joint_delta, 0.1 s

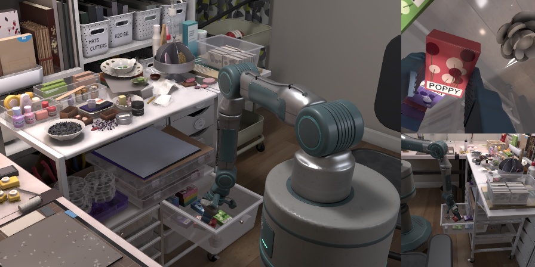R joints 64 87 92 -54 -18 6, 310 -431 44, 32 -7 -95, 26 97 1, 53. Torso joints 98. Camera 394 1039 1185, -4 -89 -45, -100 4 2

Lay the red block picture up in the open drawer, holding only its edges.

R500525475504501496490
